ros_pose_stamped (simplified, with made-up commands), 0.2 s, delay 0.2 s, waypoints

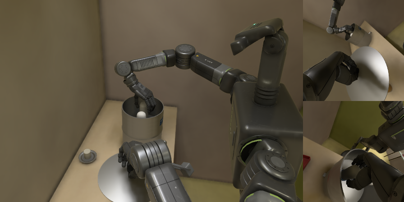R 475 -272 211, 0 1 -100, -100 6 0, 51, tips 15 13 124, 21 80 125, 4 80 125, -12 80 122, -27 82 109. L 393 204 308, 34 -1 -94, -20 98 -8, 18, tips 13 -32 124, 21 -64 125, 4 -66 125, -12 -60 122, -28 -63 110. Base. Camera 255 658 854, 17 -83 -54, -97 -22 4
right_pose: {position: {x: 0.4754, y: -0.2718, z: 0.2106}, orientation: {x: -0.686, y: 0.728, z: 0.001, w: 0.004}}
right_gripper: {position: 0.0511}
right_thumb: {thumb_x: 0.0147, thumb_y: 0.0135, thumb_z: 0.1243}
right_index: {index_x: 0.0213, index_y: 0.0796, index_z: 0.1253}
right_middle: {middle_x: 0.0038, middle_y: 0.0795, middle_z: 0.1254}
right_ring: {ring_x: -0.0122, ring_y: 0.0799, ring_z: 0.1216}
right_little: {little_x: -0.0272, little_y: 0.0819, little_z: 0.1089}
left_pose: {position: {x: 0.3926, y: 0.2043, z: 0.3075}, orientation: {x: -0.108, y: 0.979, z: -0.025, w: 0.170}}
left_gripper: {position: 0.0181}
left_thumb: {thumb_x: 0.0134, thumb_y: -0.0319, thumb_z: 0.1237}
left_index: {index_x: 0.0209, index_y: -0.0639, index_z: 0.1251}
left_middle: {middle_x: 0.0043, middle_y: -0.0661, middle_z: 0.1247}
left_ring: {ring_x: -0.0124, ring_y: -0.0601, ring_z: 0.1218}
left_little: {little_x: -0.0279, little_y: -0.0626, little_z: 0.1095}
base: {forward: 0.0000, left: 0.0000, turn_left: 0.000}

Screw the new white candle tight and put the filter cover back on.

right_pose: {position: {x: 0.4763, y: -0.2728, z: 0.2105}, orientation: {x: -0.852, y: 0.524, z: -0.001, w: -0.003}}
right_gripper: {position: 0.0504}
right_thumb: {thumb_x: 0.0145, thumb_y: 0.0136, thumb_z: 0.1243}
right_index: {index_x: 0.0213, index_y: 0.0798, index_z: 0.1253}
right_middle: {middle_x: 0.0039, middle_y: 0.0789, middle_z: 0.1254}
right_ring: {ring_x: -0.0121, ring_y: 0.0796, ring_z: 0.1216}
right_little: {little_x: -0.0273, little_y: 0.0821, little_z: 0.1089}
left_pose: {position: {x: 0.3920, y: 0.2040, z: 0.3081}, orientation: {x: -0.108, y: 0.979, z: -0.025, w: 0.171}}
left_gripper: {position: 0.0041}
left_thumb: {thumb_x: 0.0150, thumb_y: -0.0428, thumb_z: 0.1208}
left_index: {index_x: 0.0208, index_y: -0.0545, index_z: 0.1225}
left_middle: {middle_x: 0.0046, middle_y: -0.0632, middle_z: 0.1234}
left_ring: {ring_x: -0.0124, ring_y: -0.0602, ring_z: 0.1218}
left_little: {little_x: -0.0279, little_y: -0.0627, little_z: 0.1095}
base: {forward: -0.0001, left: 0.0000, turn_left: 0.000}
